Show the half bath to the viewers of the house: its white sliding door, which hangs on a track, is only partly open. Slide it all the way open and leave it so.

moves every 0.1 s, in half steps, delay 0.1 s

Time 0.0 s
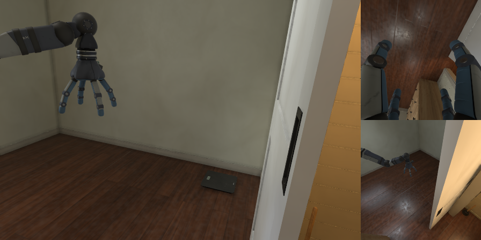C517 R429551443500600500566500425150t500414647i586500647m500586647r414500647e376508406

hold
R502500498
R507504494502496498500
R515510486503488495500
R523516474504482491500
R535520463507476486500
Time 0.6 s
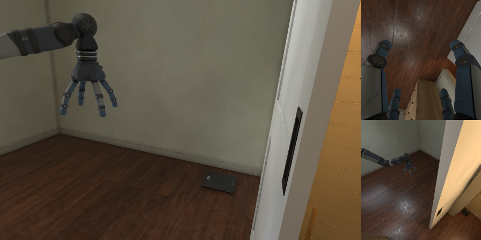C517 R430552442502600501570500428150t500414647i586500647m500586647r414500647e376509405

R541526454506470482500
R546526442505464478500
R548526432503458475500
R548526422499456469500
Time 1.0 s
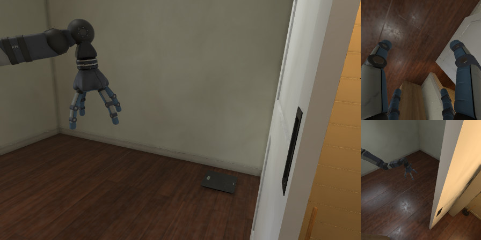C517 R439557432513599508583493445150t500414647i586500647m500586647r414500647e375515397

R547524416494454464500
R543518408490452463500
R540512403483452463500
R533508400477456462500
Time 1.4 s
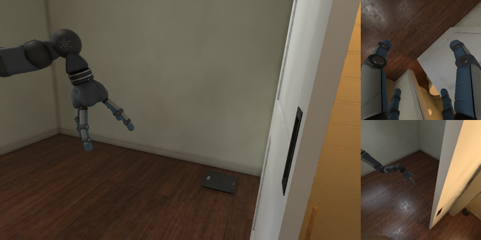C517 R450562414534593513593470477150t500414647i586500647m500586647r414500647e368522385

R524502398473458461500
R516496400469462464500
R510492408468466468500
R505490415469472472500
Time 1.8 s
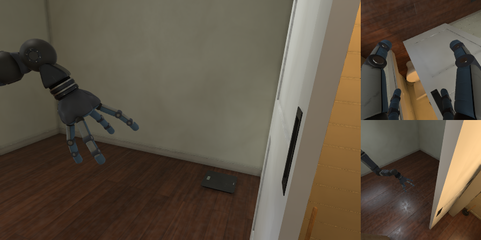C517 R456562393555583510582444514150t500414647i586500647m500586647r414500647e359529375

R499490424470478476500
R497490441473482479500
R496490454478486484500
R496492466483492489500
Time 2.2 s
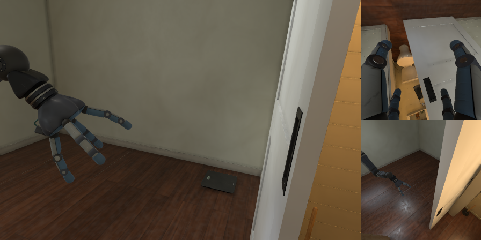C517 R457560377568573504565437542150t500414647i586500647m500586647r414500647e350532371

R498496484490496494500
hold
R500500498
hold
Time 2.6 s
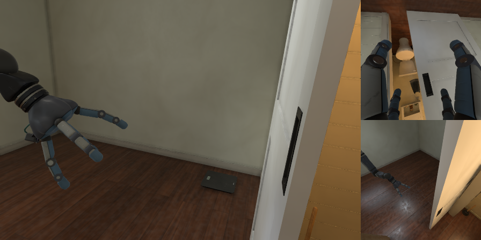C517 R457558372572570502560437550150t500414647i586500647m500586647r414500647e347533370

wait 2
B500505495
B501512488
B501520480
B502528473
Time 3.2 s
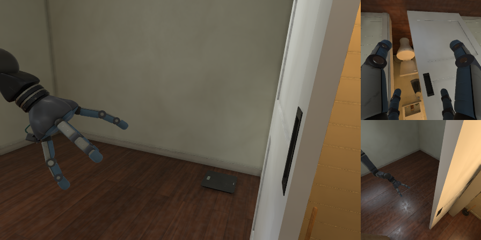C517 R457558372572570500561437549150t500414647i586500647m500586647r414500647e348533372

B503535465
B504542458
B504548452
B505553447
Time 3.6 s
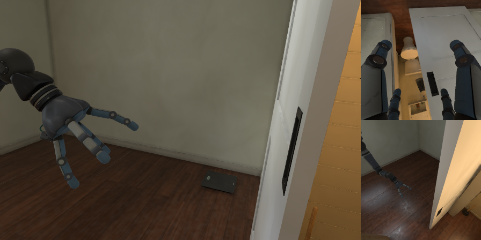C517 R463558372571570493566437542150t500414647i586500647m500586647r414500647e355533383

B506558442
B507562437
B507565434
B508568432
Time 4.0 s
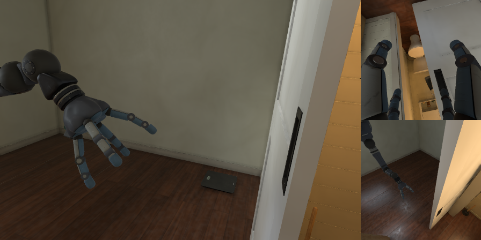C517 R473558370569570481572437530150t500414647i586500647m500586647r414500647e368533400

B508570430
B508570429
B508569430
B508569431
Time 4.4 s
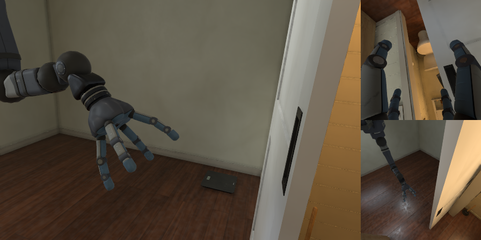C517 R485558366563570467576437514150t500414647i586500647m500586647r414500647e388533417

B508567433
B507564435
B507560439
B506556444
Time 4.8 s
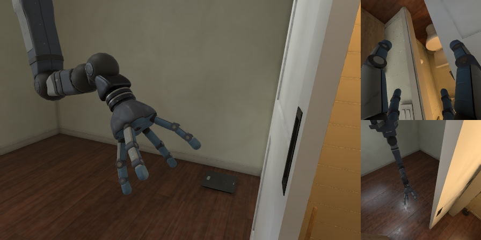C517 R495558359555570454578437498150t500414647i586500647m500586647r414500647e410533429

B505551449
B504545455
B503538461
B502531468
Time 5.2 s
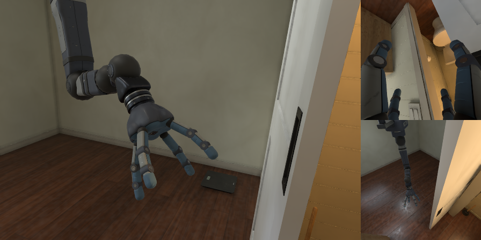C517 R501558353547570446576437486150t500414647i586500647m500586647r414500647e429533435

B502524476
B501517484
B501509491
hold
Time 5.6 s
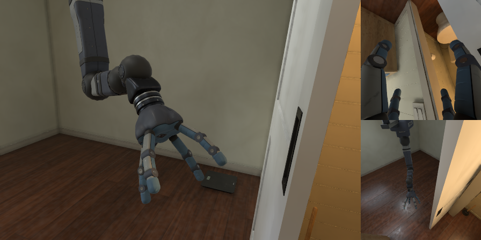C517 R504558349543570443575437480150t500414647i586500647m500586647r414500647e439533437

hold
hold
hold
hold
R510502500498498500500
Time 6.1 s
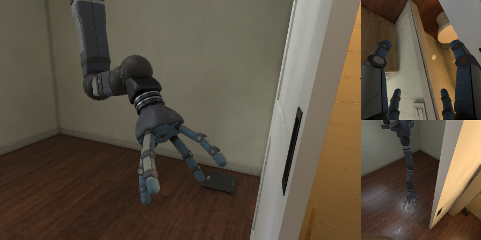C517 R504558349543570442575437479150t500414647i586500647m500586647r414500647e439533437

R524504497496494501500
R544508496494488501500
R562510494492482502500
R576512491490478502500
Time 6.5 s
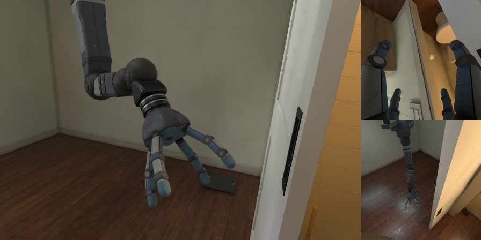C517 R509560348545569443576437485150t500414647i586500647m500586647r414500647e441532436

R581514488490476502500
R582510481494476501500
R578504474496476501500
R565500471496480501500
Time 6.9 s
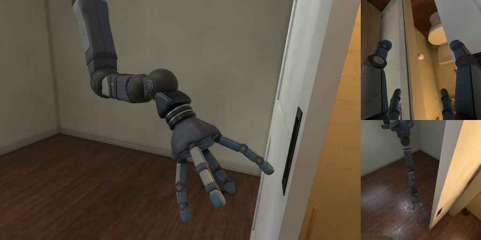C517 R527562346553566447579438502150t500414647i586500647m500586647r414500647e449528428

R552502474498484500500
R542502484502490498500
R534500494
R526502508503498497500
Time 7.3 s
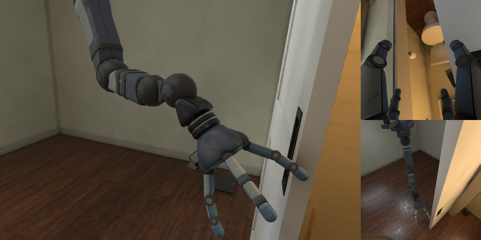C517 R539562340559565452578438512150t500414647i586500647m500586647r414500647e456522419

R520502518503498497500
R514502524505500497500
R510502526505500497500
R510502526503500497500
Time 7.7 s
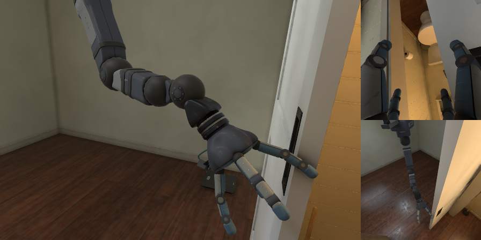C517 R544563344561565455576436511150t500414647i586500647m500586647r414500647e458521419

R513502532503498497500
R518502545505496497500m504504499
R523504558504496499500m510507498
R529504575504494499500m515511496
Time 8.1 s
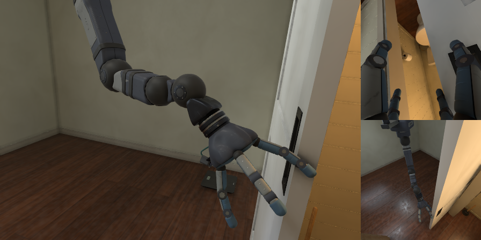C517 R546563348562565457574433506148t500414647i586500647m487578649r414500647e458522421

R535506593502490498500m523515495
R544508611502486498500m530520494
R551508628500484500500m533525493
R556508639500484502500m536528491
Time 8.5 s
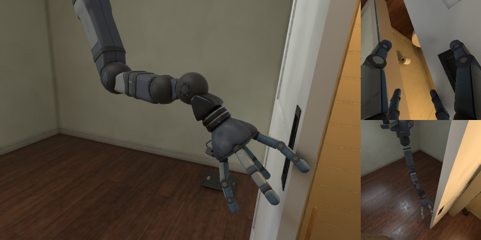C517 R549563359564566460571429496141t500414647i586500647m476571649r414500647e458525427

R556506641500484500500m538528489
R557502635500484500500m539526489
R555500627500484500500m539524488
R555498625502486498500m534522487
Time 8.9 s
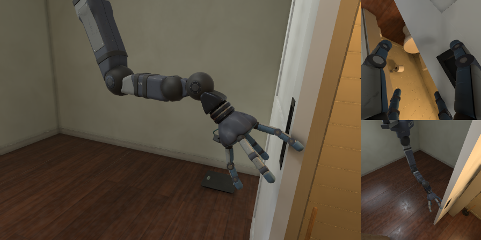C517 R558565384567567468568427490150t500414647i586500647m485583647r414500647e458528436

R555496625503488497500m528519487
R554494623504488499500m524516488
R553492623503488497500
R553490623505490497500m520513490
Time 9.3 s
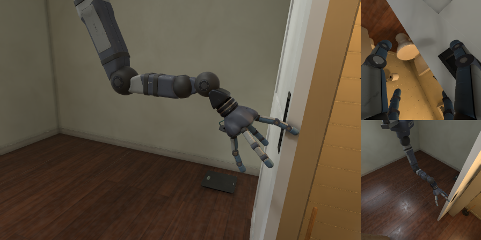C517 R566566406570567475565426484150t500414647i586500647m502590644r414500647e459528444

R553490623505490497500m520512490
R553490625505488495500m520511491
R556488629505486495500m521510492
R554488631503484497500m522509493
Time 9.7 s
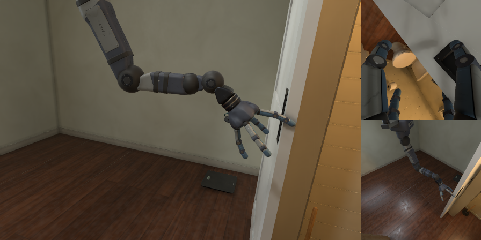C517 R574567428572567481562426474150t500414647i586500647m499591644r414500647e463527451

R554486631503484497500m524507494
R554486629505484497500m526506494
R553486623505484497500m527504495
R548486612505484497500m528503496
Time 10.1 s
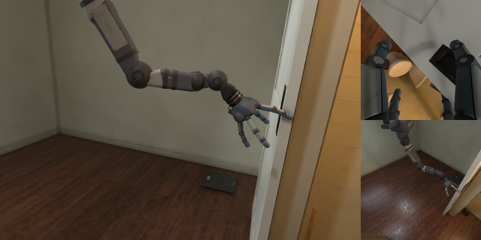C517 R582567450575566489559427465150t500414647i586500647m497592643r414500647e469524457

R541484601503484497500m528501496
R536484586502486498500m528500496
R532486577502486500500m526500496
R527488564500486500500m525500496
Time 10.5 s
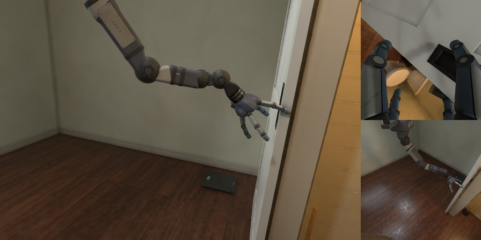C517 R588566468577564496558429460150t500414647i586500647m502590645r414500647e475520463

R522486552498486498500m523499497
R519486547498488498500m522499497
R518488543498488498500m522498498
R518488543497488497500m521498498
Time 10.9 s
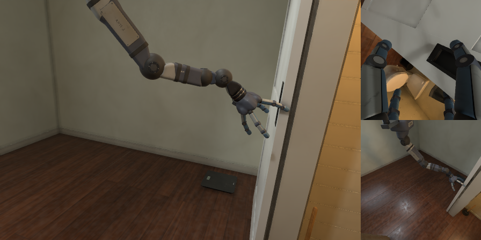C517 R591566476576564500558431457150t500414647i586500647m504589645r414500647e478517466

R521486547497488497500m520496499
R521486549496486499500m520495500
R522486550496484499500m522493500
R522486550496484499500m524492501
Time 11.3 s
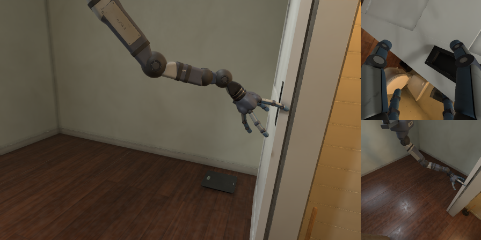C517 R592566480577563501557431454150t500414647i586500647m499592644r414500647e479516468

R522486550496484501500m526490501
R522488550m527490501
R521488547494484501500m527488501
R518488541m528487501
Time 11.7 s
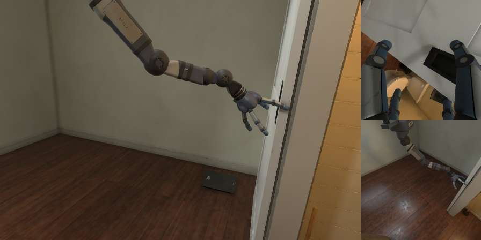C517 R594565484578562503556432452150t500414647i586500647m497592644r414500647e481514470

Rm529485503
Rm534484503
Rm536484503
Rm537482503
R510492524m539481502
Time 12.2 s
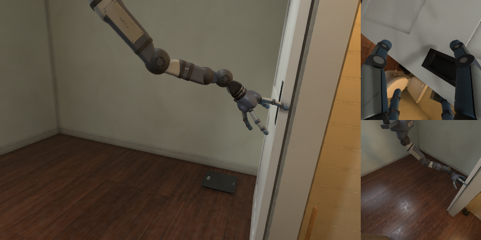C517 R595565485579562503555432451150t500414647i586500647m492591644r414500647e482513470

R504492516m539481502
R494492499491484504500m539480502
R480496484489484505500
R460494476491484506500
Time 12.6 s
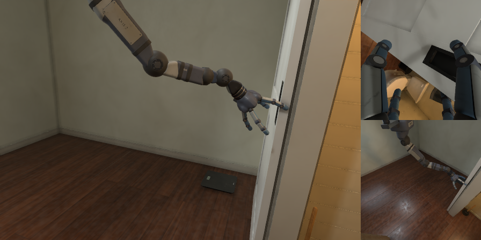C517 R593564482578563504557432453150t500414647i586500647m503585647r414500647e480515468

R439494477493486506500m527485499
R425496484495490505500m519488499
R416496490497492505500m508493500
R414496491499492506500m488508500
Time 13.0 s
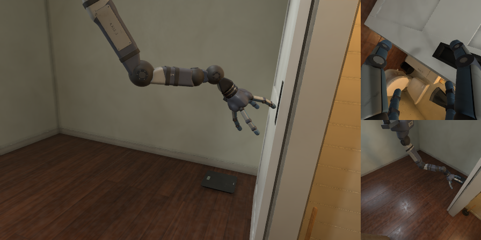C517 R579563478575566507562434458142t500414647i586500647m524572648r414500647e468524463

R414498491501494506500m481513499
R414496491501496506500m481512499
R416496490501496506500m489507498
R428496492m493504499
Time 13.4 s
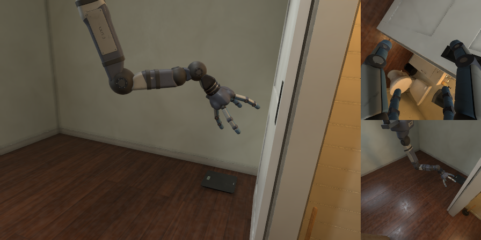C517 R561562476572569511566437459150t500414647i586500647m506583648r414500647e452531459

R439498493501498504500m495502499
R458500497
R477500497498500502500
R490500500
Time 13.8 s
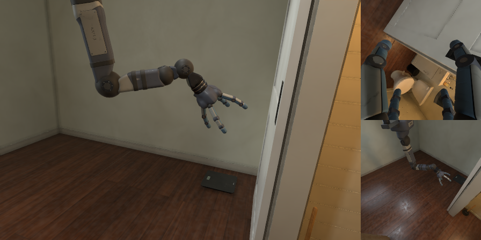C517 R549562474570570512568439460150t500414647i586500647m500586647r414500647e441534457

hold
hold
hold
hold
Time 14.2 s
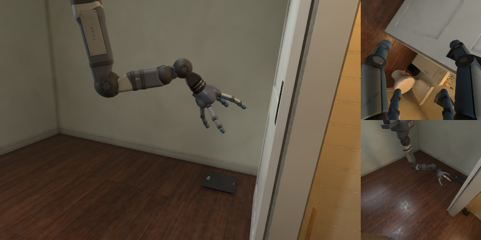C517 R548562474570571511568439460150t500414647i586500647m500586647r414500647e440534457

hold
hold
hold
hold
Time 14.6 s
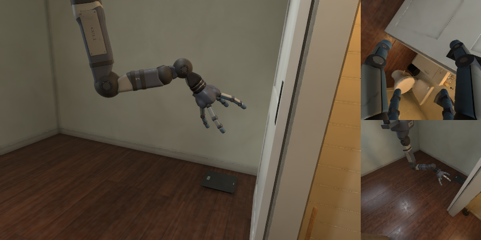C517 R548562474570571511568439460150t500414647i586500647m500586647r414500647e440534457

done
